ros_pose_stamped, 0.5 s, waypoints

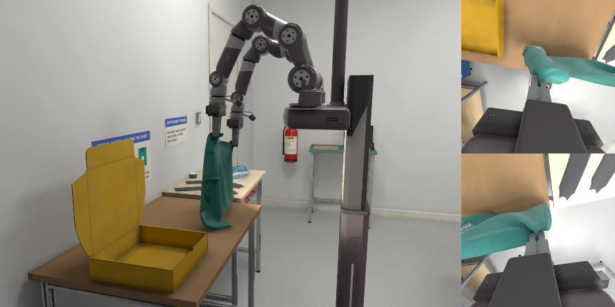R 429 -158 343, 6 0 -100, 0 -100 0, 5. L 423 153 420, 6 0 -100, 0 -100 0, 4. Base. Camera -64 1541 580, 29 -94 -16, -96 -29 0
right_pose: {position: {x: 0.4294, y: -0.1577, z: 0.3428}, orientation: {x: 1.000, y: -0.001, z: 0.028, w: 0.000}}
right_gripper: {position: 0.0051}
left_pose: {position: {x: 0.4227, y: 0.1533, z: 0.4202}, orientation: {x: 0.999, y: 0.000, z: 0.032, w: 0.001}}
left_gripper: {position: 0.0036}
base: {forward: 0.0000, left: 0.0000, turn_left: 0.000}

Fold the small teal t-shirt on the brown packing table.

right_pose: {position: {x: 0.4717, y: -0.1570, z: 0.3006}, orientation: {x: 0.999, y: 0.000, z: 0.042, w: 0.001}}
right_gripper: {position: 0.0068}
left_pose: {position: {x: 0.4653, y: 0.1539, z: 0.3777}, orientation: {x: 0.999, y: 0.000, z: 0.041, w: 0.003}}
left_gripper: {position: 0.0000}
base: {forward: 0.0000, left: -0.0001, turn_left: 0.000}
